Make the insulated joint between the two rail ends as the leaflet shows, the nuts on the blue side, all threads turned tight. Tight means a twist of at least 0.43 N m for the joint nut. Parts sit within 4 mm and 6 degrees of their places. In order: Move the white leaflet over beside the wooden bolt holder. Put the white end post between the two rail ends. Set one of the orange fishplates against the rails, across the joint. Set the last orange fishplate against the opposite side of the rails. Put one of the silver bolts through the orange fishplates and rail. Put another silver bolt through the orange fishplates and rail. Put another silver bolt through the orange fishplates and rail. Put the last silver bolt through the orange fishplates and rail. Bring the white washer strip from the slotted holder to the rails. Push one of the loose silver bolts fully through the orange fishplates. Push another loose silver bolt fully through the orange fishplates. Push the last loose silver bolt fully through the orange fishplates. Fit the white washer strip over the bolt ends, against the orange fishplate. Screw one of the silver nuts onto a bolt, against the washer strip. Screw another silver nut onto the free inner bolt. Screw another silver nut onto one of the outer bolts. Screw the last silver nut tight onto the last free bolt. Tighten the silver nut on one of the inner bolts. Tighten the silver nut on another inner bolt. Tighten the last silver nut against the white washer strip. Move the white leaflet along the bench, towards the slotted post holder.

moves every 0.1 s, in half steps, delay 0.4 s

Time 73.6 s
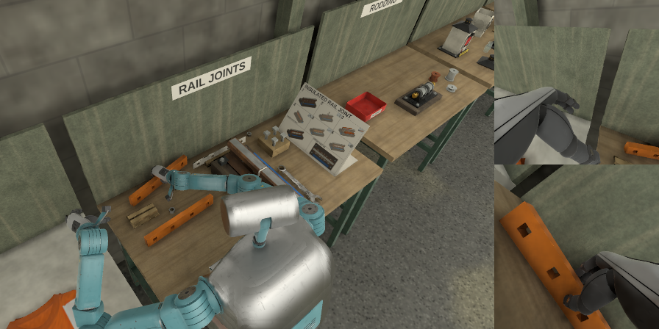C547 R424822519483589543421462547019t516529624i524563626m506563625e524779476 L392756420513571569598500483083t515503625i524405626m506404625e411780336

hold
R500490503
R498472501
R498456501
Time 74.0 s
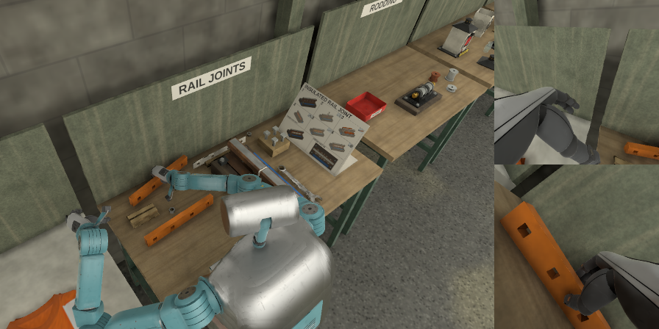C547 R424822519483589543421462547017t515529624i523562625m506562625e523779476 L392756420513571569598500483083t515503625i524405626m506404625e411780336

R499444498e504472515
R502440496e506470516
R501438494m499486494e506472516
R506434492e511474520
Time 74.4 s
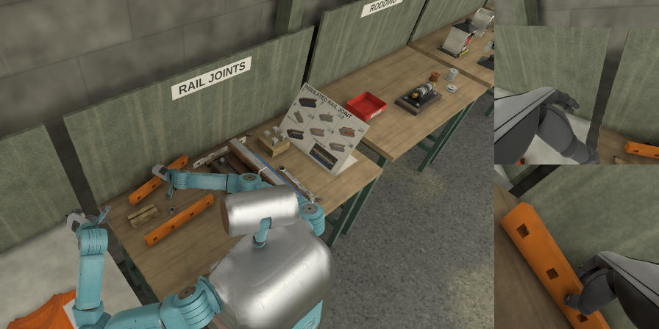C547 R424820519483589543421462548017t516529624i524561625m506561625e524778476 L392756420513571569598499483083t515503625i524405626m506404625e411780336

R514428489500496500500e519472526
R525416480500492503500e535470536
R537406470501488504500e548470543
R552404460499484506500e563472549
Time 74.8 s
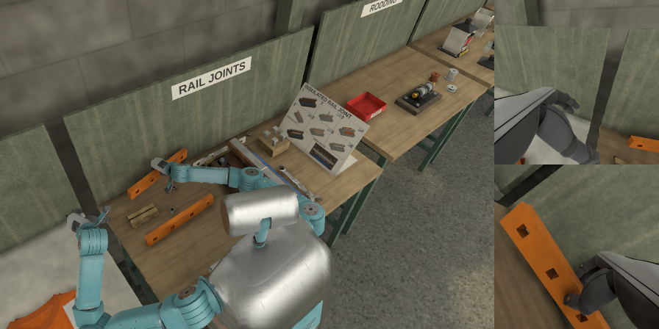C547 R424808519483589543421462547017t516529624i524561625m506561625e525773479 L392756420513571569598500483083t515503625i524405626m506404625e411780336

R567408453499480506500e577474550
R580416452499474508500e592478549
R590424452500468510500e604482544
R600436454499462511500e617488539
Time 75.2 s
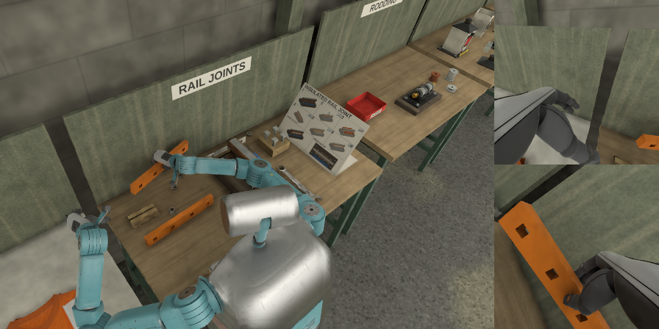C547 R430791514478588542419460542017t516528624i524560625m506561625e532767486 L392756420513571569598499482083t515503625i524405626m506404625e411780336

R606448459499456511500e633492530
R600460470499456511500e632494519
R582474480499460511500e612494507
R554486490499472508500t503536484e575496500
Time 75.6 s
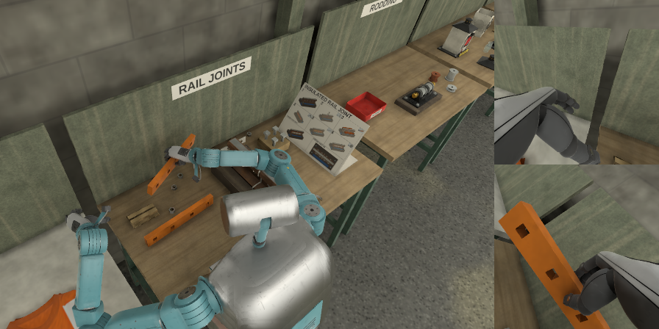C547 R447775503464586536414454524017t516528624i524560625m506560625e551763496 L392756420513571569598499482083t515503625i524405626m506404625e411780336

R523492497498486504500e536496499
Re510498500
hold
R502496499
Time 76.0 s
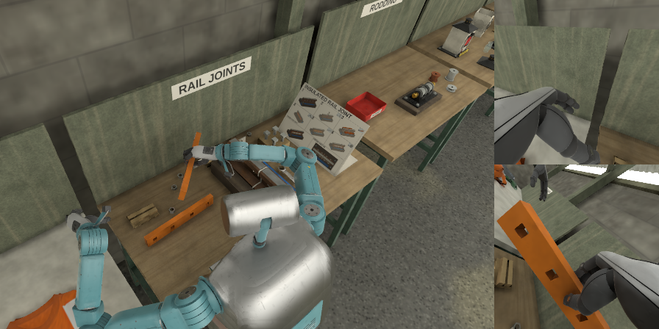C547 R465768497449583524415447499017t516528624i524560625m506560625e577762500 L392756420513571569598500482083t515503625i524405626m506404625e411780336

B499498500
B496490500
B492480501
B487470501
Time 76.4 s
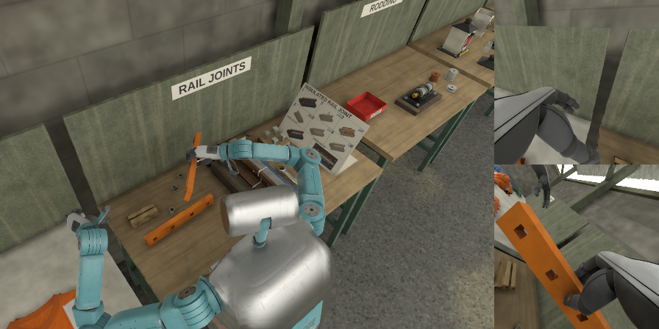C547 R466768497447582521416447496017t515528624i524560625m506560625e581761500 L392756420513571569598499483083t515503625i524405626m506404625e411780336

B483460501
B480453502
B478447502
B477443502
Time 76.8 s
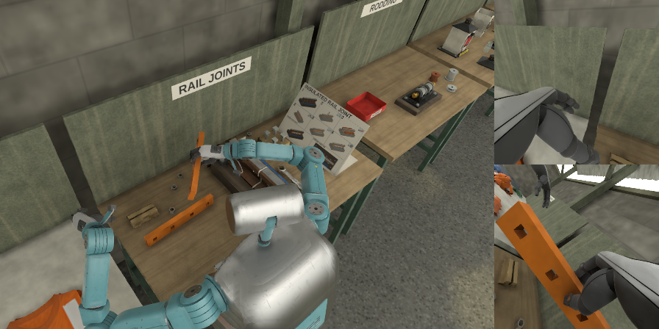C547 R472768498447582521415447496017t515528624i524560625m506560625e585761501 L397756421513571569598499483083t515503625i524405626m506404625e416780337

B476441502
B476441502
B476443502
B477446502
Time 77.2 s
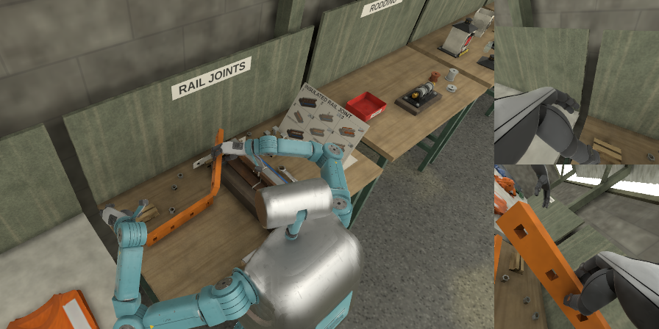C547 R494768505447582521415447496017t515528624i524560625m506560625e605761508 L420756428512571569599499483083t515503625i524405626m506404625e437780343

B480451502
B483458502
B486466501
B490476501
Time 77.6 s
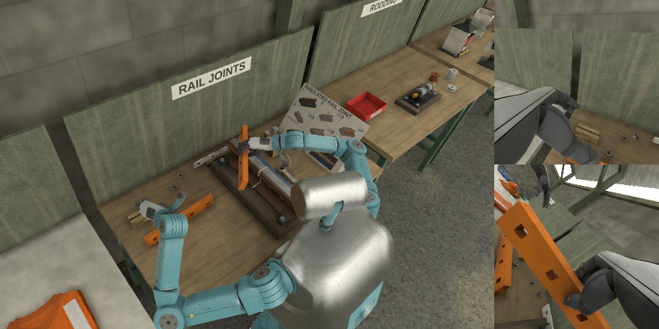C547 R520768513447582520416447495017t515528624i524560625m506560625e632761517 L447756436512571569599500484083t515503625i524405626m506404625e464780351

B494486501
hold
hold
hold
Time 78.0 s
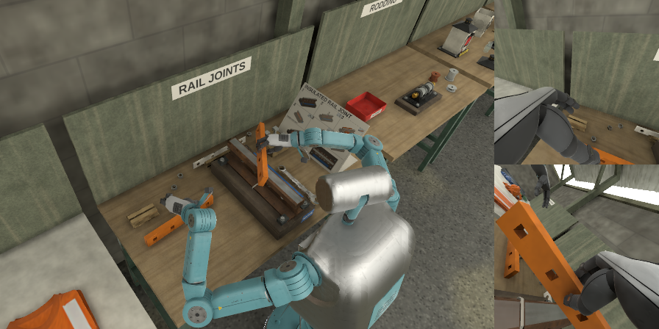C547 R538768519447582520416447495017t515528624i524560625m506560625e651761524 L465756441511571570599500484083t515503625i524405626m506404625e484780357

hold
hold
hold
hold
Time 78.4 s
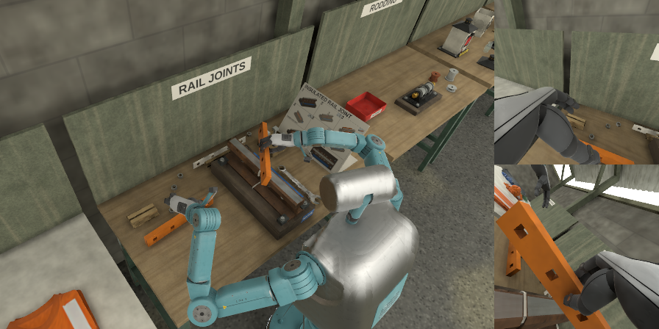C547 R540768519447582520416447495017t515528624i524560625m506560625e654761525 L466756441511571570599499484083t515503625i524405626m506404625e488780358

R531498500501484504500
R561500502499466508500
R570506510499460511500e581512485
R561510515499460511500e554538484
R554518518499460511500e533558483
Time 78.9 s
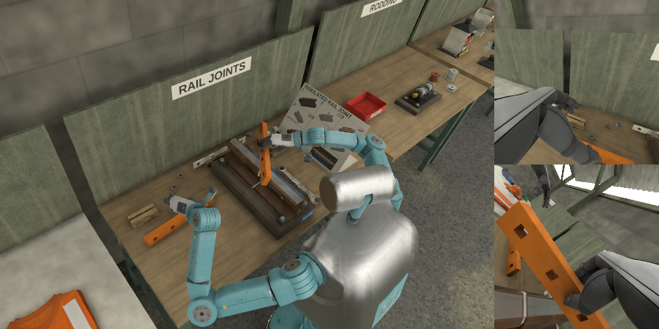C547 R540768519447582520416447495017t515528624i524560625m506560625e654761525 L466756441511571570599499484083t515503625i524405626m506404625e488780358

R549536525500452513500e503580482
R542558533500444516500
R520580525499450514500
R497588513499462511500t505537483m500487494
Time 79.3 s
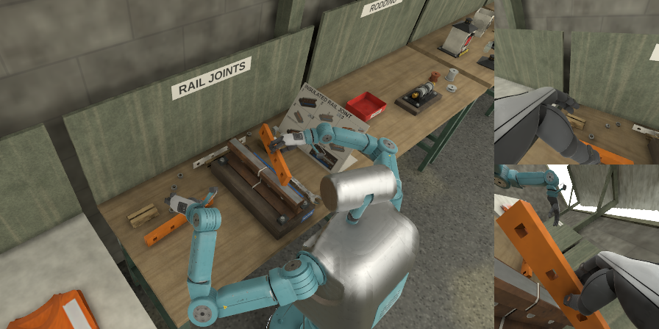C547 R552769520438578505423441474017t515528624i524560625m506560625e668765522 L467756441511571570599500484083t515503625i524405626m506404625e488780358

R486576496499478506500
R485554489
R492526491500498500500
hold
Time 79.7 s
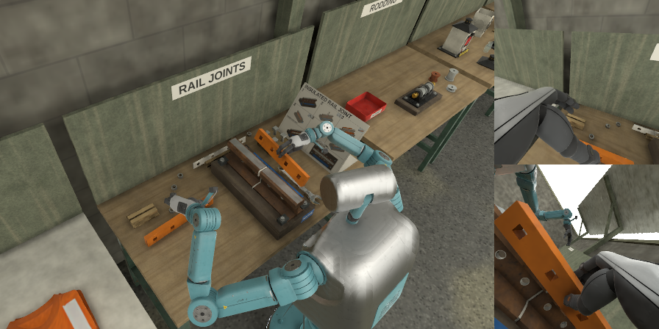C547 R560781525433572482443435450017t515528624i524560625m506560625e665781519 L467756441511571570599500484083t515503625i524405626m506404625e488780358

R502498499
hold
hold
hold
